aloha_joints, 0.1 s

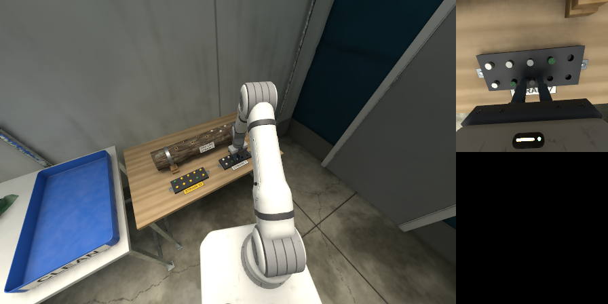R joints 2 50 100 0 29 -23, 608 -20 35, 0 0 -100, 37 -93 0, 23. Torso joints 503. Camera 2 138 793, 66 -11 -75, -16 -99 0
[0.036, 0.873, 1.749, -0.007, 0.515, -0.407, 0.21, 0.503]

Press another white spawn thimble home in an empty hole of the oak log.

[0.036, 0.878, 1.747, -0.007, 0.513, -0.403, 0.08, 0.503]
